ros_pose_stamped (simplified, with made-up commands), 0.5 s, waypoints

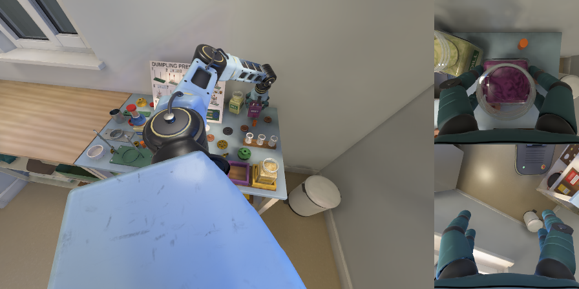R 344 -332 414, 0 0 -100, 0 100 0, 112, tips 19 -66 131, 19 66 131, -19 66 131, -19 -66 131. L 519 613 102, 17 30 -94, 86 -51 0, 67, tips 19 41 131, 19 -43 131, -19 -42 131, -19 42 131. Base. Head 69 54. Camera 81 71 631, 21 55 -81, 93 -36 0
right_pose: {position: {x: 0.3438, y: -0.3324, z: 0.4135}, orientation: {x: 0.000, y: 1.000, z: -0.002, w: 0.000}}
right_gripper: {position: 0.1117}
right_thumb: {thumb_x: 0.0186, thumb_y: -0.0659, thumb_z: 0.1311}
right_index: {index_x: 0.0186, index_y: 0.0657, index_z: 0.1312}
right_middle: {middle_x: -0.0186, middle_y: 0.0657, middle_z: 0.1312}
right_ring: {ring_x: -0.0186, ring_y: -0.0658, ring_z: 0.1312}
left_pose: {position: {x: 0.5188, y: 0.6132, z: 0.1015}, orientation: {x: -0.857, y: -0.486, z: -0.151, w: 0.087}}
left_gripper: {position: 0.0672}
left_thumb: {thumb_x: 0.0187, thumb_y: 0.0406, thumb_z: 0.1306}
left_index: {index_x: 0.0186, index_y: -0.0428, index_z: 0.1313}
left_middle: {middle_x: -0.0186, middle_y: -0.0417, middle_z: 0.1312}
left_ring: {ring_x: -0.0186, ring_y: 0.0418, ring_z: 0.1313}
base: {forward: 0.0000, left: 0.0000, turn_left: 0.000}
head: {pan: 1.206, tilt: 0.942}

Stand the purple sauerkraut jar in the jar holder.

right_pose: {position: {x: 0.3427, y: -0.3343, z: 0.4132}, orientation: {x: 0.000, y: 1.000, z: 0.001, w: 0.000}}
right_thumb: {thumb_x: 0.0186, thumb_y: -0.0658, thumb_z: 0.1312}
right_ring: {ring_x: -0.0186, ring_y: -0.0657, ring_z: 0.1312}
left_pose: {position: {x: 0.5009, y: 0.5665, z: 0.2015}, orientation: {x: -0.758, y: -0.628, z: -0.135, w: 0.110}}
left_gripper: {position: 0.0528}
left_thumb: {thumb_x: 0.0187, thumb_y: 0.0129, thumb_z: 0.1250}
left_index: {index_x: 0.0186, index_y: -0.0002, index_z: 0.1202}
left_middle: {middle_x: -0.0186, middle_y: -0.0002, middle_z: 0.1200}
left_ring: {ring_x: -0.0186, ring_y: 0.0003, ring_z: 0.1201}
base: {forward: -0.0001, left: 0.0001, turn_left: -0.001}
